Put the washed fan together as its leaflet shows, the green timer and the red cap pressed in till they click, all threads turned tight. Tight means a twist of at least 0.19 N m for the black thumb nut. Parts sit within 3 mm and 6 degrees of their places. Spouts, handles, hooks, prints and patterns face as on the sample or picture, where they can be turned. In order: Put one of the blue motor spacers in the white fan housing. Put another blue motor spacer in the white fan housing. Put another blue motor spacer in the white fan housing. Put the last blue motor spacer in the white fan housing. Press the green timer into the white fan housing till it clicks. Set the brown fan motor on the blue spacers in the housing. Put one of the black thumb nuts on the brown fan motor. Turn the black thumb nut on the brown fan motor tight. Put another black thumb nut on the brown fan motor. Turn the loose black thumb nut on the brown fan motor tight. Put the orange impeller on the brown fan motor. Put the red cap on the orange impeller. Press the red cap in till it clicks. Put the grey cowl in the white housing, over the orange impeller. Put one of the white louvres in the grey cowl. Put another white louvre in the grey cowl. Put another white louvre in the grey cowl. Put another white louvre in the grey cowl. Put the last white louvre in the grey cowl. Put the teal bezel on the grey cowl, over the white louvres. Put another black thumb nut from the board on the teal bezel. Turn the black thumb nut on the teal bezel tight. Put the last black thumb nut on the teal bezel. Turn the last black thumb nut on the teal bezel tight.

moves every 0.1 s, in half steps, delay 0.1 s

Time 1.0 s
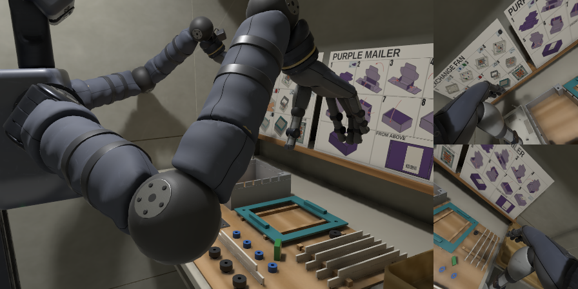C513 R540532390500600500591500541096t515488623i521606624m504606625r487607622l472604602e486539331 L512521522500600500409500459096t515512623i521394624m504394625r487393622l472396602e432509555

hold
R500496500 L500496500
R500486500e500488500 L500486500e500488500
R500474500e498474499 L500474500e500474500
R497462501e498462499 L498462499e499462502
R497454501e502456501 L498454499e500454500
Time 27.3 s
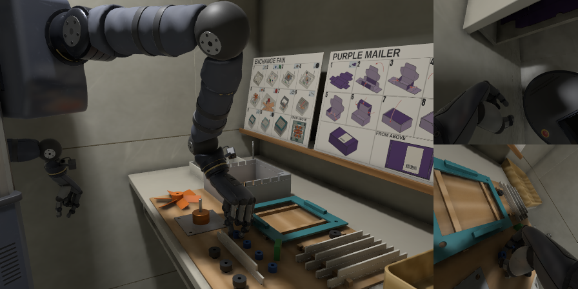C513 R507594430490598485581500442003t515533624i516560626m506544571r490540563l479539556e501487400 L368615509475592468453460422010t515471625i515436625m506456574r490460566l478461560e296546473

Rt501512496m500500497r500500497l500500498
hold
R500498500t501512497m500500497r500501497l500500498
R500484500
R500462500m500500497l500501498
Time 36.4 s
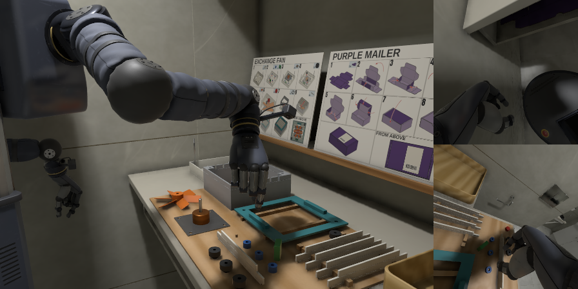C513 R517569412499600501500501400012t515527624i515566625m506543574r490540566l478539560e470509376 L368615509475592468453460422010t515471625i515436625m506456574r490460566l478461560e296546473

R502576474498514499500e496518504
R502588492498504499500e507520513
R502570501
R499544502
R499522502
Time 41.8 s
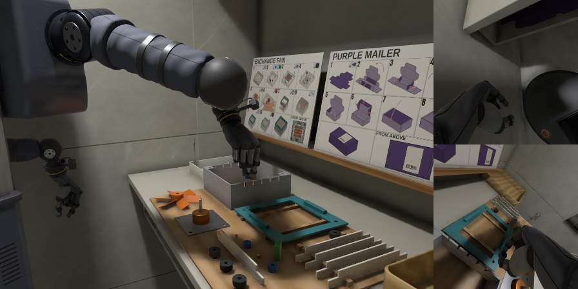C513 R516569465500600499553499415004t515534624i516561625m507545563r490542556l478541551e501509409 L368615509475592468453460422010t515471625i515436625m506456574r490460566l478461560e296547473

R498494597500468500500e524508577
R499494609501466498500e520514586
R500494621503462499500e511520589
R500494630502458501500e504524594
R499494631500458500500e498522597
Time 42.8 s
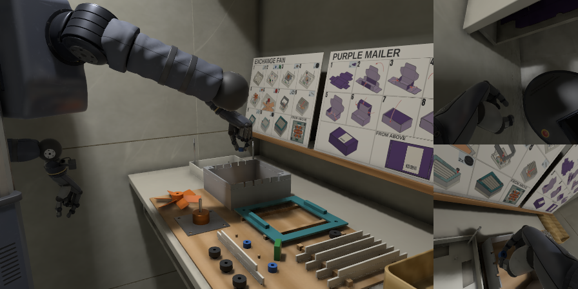C513 R516567530500600499595500470004t515534624i516561625m507545563r490542556l478541551e505515458 L368615509475592468453460422010t515471625i515436625m506456574r490460566l478461560e296546473

R501534579503474499500
R499560547503484499500e481516529
R500584518e481526515
R501586503e482530504
R499566497502500501500
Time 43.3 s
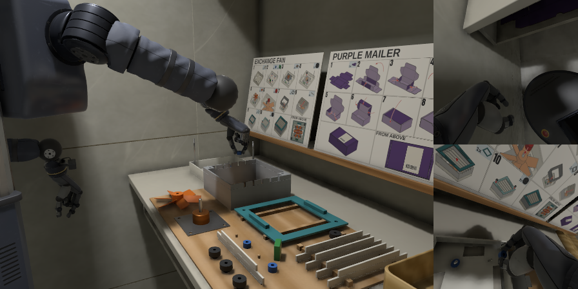C513 R516578549501600499600499491004t515534624i516561625m507545563r490542556l478541551e499519471 L368615509475592468453460422010t515471625i515436625m506456574r490460566l478461560e296546473

R501536498
hold
R498502499
hold
hold
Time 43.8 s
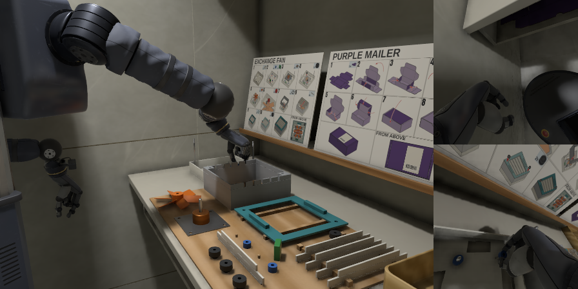C513 R516587549501600500600500491004t515534624i516561625m507545563r490542556l478541551e497522472 L368615509475592468453460422010t515471625i515436625m506456574r490460566l478461560e296547473

hold
R497502501501500498500
R496506500500500496500
R497512501500500496500
R500516500t500507498i501492498r500501500
R500520500t500502499i500497499
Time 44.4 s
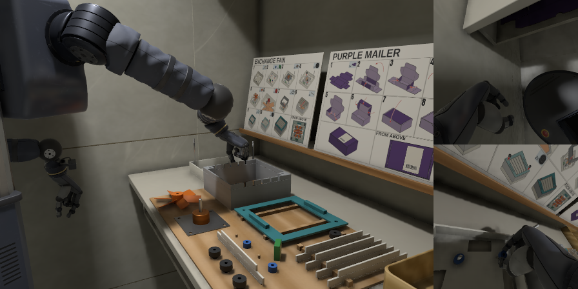C513 R515589549503600500600497491004t515534624i516561625m507545563r490542556l478541551e496523472 L368615509475592468453460422010t515471625i515436625m506456574r490460566l478461560e296547473

R500524500t500499500i500501500r500499500
R500520500t500498500i500502500r500499500
R500512500t500497500i500503500
R500506500
Rm500500501r500500501l500500501
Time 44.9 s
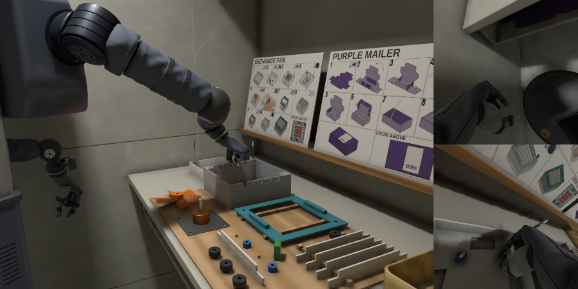C513 R516594549503600500600497490007t515531624i515563625m507545563r490542556l478541551e494525473 L368615509475592468453460422010t515471625i515436625m506456574r490460566l478461560e296547473

Rt500498500i499501500m500499505r500500503
Rm500499504r500499504l501498505
Ri500501500m500499508r500499507l500499503
Ri500501500m499500505l501497504
Rr500500504l501498503
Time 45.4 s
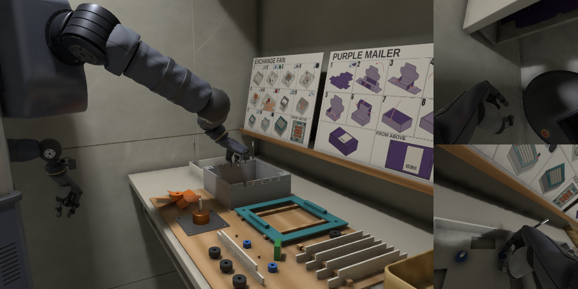C513 R515594549503600501600497490010t515529624i515565625m507543567r490541561l479540555e494525473 L368615509475592468453460422010t515471625i515436625m506456574r490460566l478461560e296547473

Rm500500502r500500502
R500498500m500500502r500500502l500500502
R500484500m500500502
R500464500m500500502
R500432500m500500502l500501501
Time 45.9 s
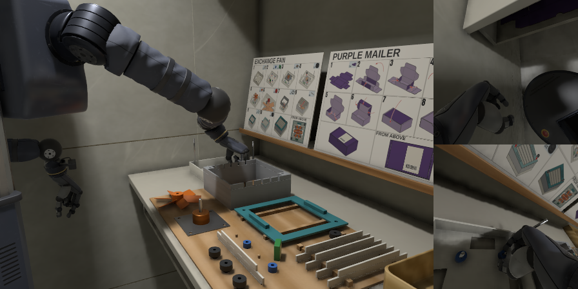C513 R515593549503600501600497491011t515528624i515566625m506543572r490540566l479538558e495525473 L368615509475592468453460422010t515471625i515436625m506456574r490460566l478461560e296547473

R499404497e528460489
R499392488e531454487
R499396475499502502500t500499501e529460479
R500422446497508501500e527472460
R498454419496510500500e526482439
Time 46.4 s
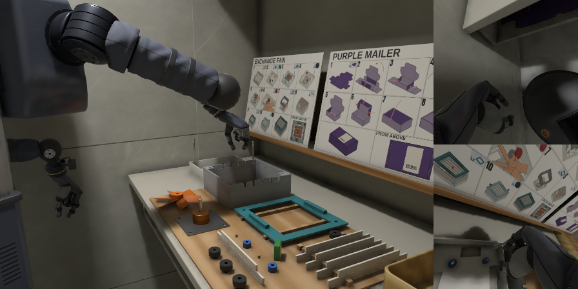C513 R515568546503600501599497490011t515528624i515566625m506543574r490540566l479539559e502516468 L368615510475591468453460422010t515471625i515436625m506456574r490460566l478461560e296546473

R498486394495512502500e523492420
R498506380494514504500e519494404
R498512376494516504500e514490402
R498514376495516502500e509484402
R498514376495514502500e506476400
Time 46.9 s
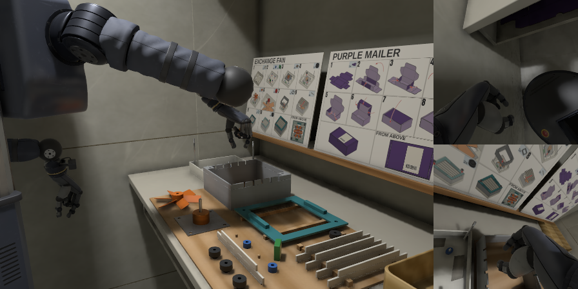C513 R515563517502600497598498478012t515527625i515566625m506543574r490540566l479539559e507512446 L368615509475591468453460422010t515471625i515436625m506456574r490460566l478461560e296546473

R498514376494514504500e501466400
R498514376494516504500
R498514376494516504500
R496512375494514504500
R497512377496514504500
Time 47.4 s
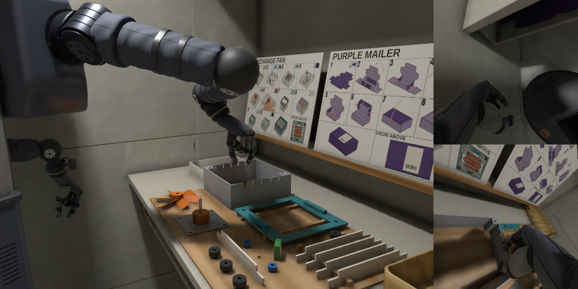C513 R514567483499600492594498465012t515527625i515566625m506543574r490540566l479539559e507502419 L368615509475591468453460422010t515471625i515436625m506456574r490460566l478461560e296546473

R497512377496514504500
R498512376495514502500
R498510376495514502500
R498510378496516504500
R498510380496516504500e465424462
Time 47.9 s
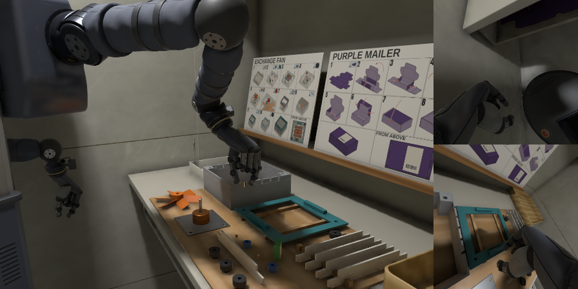C513 R513570448495599488588499453012t515527625i515566625m506543574r490540566l479539559e500480398 L368615509475591468453460422010t515471625i515436625m506456574r490460566l478461560e296546473

R498514383496514504500
R497524403496510503500
R497536429497508501500
R501558462
R502574487
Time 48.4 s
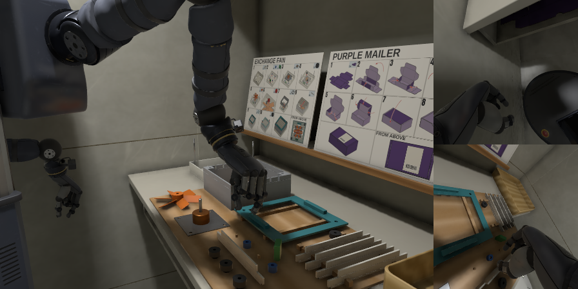C513 R512576420490599486582500443012t515527625i515566625m506543574r490540566l479539559e494465392 L368615509475592468453460422010t515471625i515436625m506456574r490460566l478461560e296546473

R501562498
R500540500
R499518502
hold
hold
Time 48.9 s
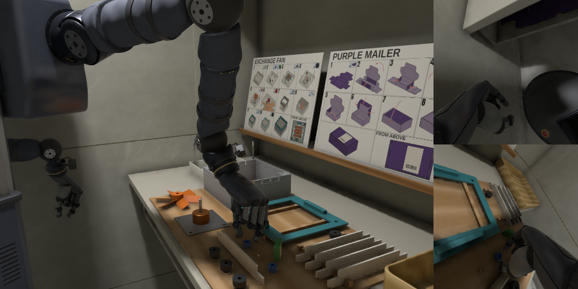C513 R512590418490599486582500442012t515527625i515566625m506543574r490540566l479539559e498476396 L368615509475592468453460422010t515471625i515436625m506456574r490460566l478461560e296546473

hold
hold
R498508499499500502500
R498516499
R498518499
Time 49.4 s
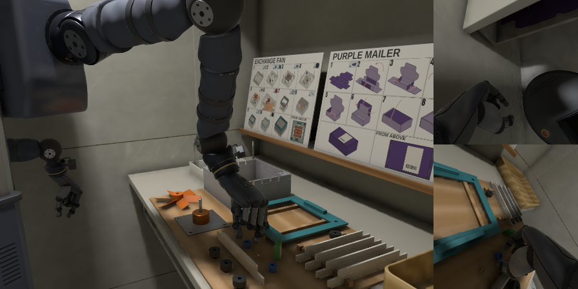C513 R512591418490598486582500442012t515527625i515566625m506543574r490540566l479539559e498476396 L368615509475592468453460422010t515471625i515436625m506456574r490460566l478461560e296546473

R499518502
hold
R498502499
R498502499500502500500t500506500i500496500
Rt500507500i500495500
